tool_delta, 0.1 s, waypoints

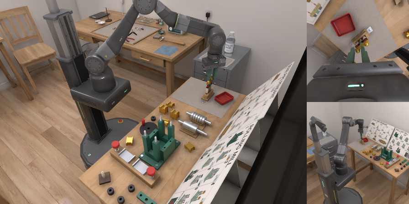R 265 637 934, 0 100 0, -96 0 -27, 19. Base. Camera 753, -5 64 77, 100 7 0

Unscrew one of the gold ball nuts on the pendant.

R500500500500500603500 B501500500
